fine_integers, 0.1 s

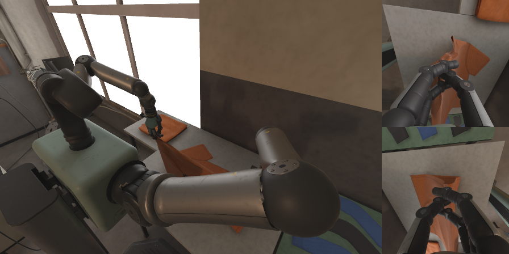R 417 -455 280, 8 1 -100, -99 6 -8, 0, tips 0 4 143, 23 -15 138, 0 15 151, -23 -15 138. L 454 153 280, 9 0 -100, 99 -5 9, 0, tips 0 -7 141, 23 15 138, 0 -19 151, -23 13 138. Base. Camera -70 -500 924, 64 50 -59, 59 -81 -4
41687,-45468,28018,-21097,22293,-742,0,0,432,14270,2303,-1483,13803,0,1547,15116,-2303,-1489,13798,45438,15320,27995,22326,21142,1050,0,0,-728,14132,2303,1539,13801,0,-1885,15146,-2303,1327,13815,0,0,0

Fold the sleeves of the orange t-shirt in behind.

41702,-45549,30727,-21039,22237,-944,13,0,2700,12423,2303,-1415,13781,0,-1827,13514,-2303,-1501,13799,45456,15317,30679,22224,21041,1296,0,0,-2630,12441,2303,1508,13801,0,1689,13567,-2303,1300,13790,1,1,0
